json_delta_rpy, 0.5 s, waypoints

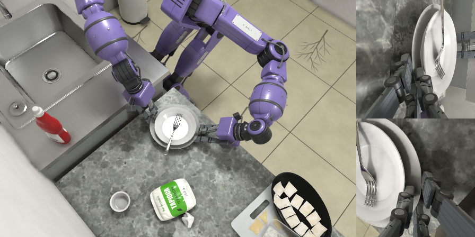R 418 396 43, -18 35 -92, 42 -82 -40, 7. L 314 561 38, 48 -64 -59, 36 -47 80, 2. Camera 660 854 1044, -28 -35 -90, -81 58 3

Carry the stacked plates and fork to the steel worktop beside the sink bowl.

{"right": {"position": {"x": -1.1, "y": -0.1, "z": 71.9}, "rotation": {"roll": -0.2, "pitch": 0.1, "yaw": -0.2}, "grip": 0.00}, "left": {"position": {"x": 1.6, "y": -2.6, "z": 72.2}, "rotation": {"roll": 0.0, "pitch": -0.3, "yaw": -0.1}, "grip": 0.00}}
